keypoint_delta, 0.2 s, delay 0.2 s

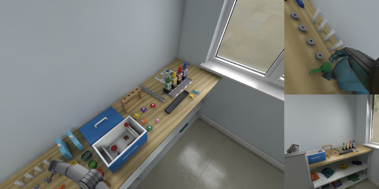R -647 1024 276, 0 100 -1, -87 0 49, 40, tips 12 13 105, 20 66 105, 6 66 105. Base. Camera 1059, -5 74 67, 100 6 0

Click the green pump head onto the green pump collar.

R500509499496500503504499499t501504500i500497500m500498501 B500500500
